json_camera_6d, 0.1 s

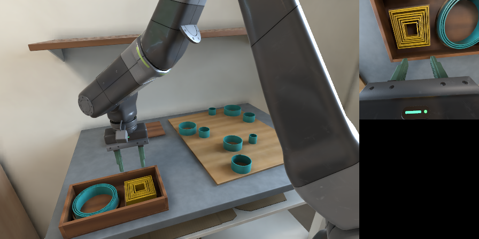R -141 134 598, 5 90 43, -96 16 -23, 51. Base. Camera 437, -5 -90 -42
{"arm": {"position": [-0.141, 0.134, 0.598], "rotation": [0.277, 0.399, -0.874, -0.960, 0.163, -0.229], "gripper": 0.051}, "base": [0.000, 0.000, 0.000]}

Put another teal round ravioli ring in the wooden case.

{"arm": {"position": [-0.106, 0.114, 0.636], "rotation": [0.276, 0.407, -0.871, -0.960, 0.164, -0.228], "gripper": 0.051}, "base": [0.000, 0.000, 0.000]}
